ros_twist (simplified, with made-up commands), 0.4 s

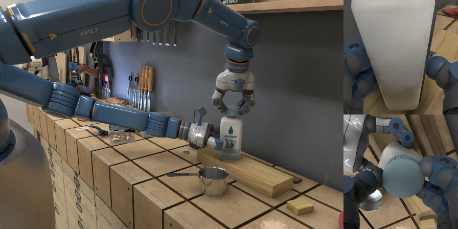R 676 -217 203, 15 21 -97, 81 -58 0, 32, tips 0 -27 115, 15 28 117, -15 27 117. L 673 -206 94, 58 -80 -16, -81 -59 0, 37, tips 0 29 115, 16 -30 117, -15 -30 117. Camera -39 -761 422, 64 72 -27, 75 -66 0

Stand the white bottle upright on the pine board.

right_twist: {linear: {x: -0.001, y: -0.002, z: -0.014}, angular: {x: 0.00, y: 0.00, z: 0.00}}
right_gripper: {position: 0.017}
right_thumb: {thumb_x: 0.000, thumb_y: 0.000, thumb_z: 0.000}
right_index: {index_x: 0.000, index_y: 0.000, index_z: 0.000}
right_middle: {middle_x: 0.000, middle_y: 0.000, middle_z: 0.000}
left_twist: {linear: {x: 0.000, y: 0.000, z: 0.000}, angular: {x: 0.00, y: 0.00, z: 0.00}}
left_gripper: {position: 0.022}
left_thumb: {thumb_x: 0.000, thumb_y: 0.000, thumb_z: 0.000}
left_index: {index_x: 0.000, index_y: 0.000, index_z: 0.000}
left_middle: {middle_x: 0.000, middle_y: 0.000, middle_z: 0.000}
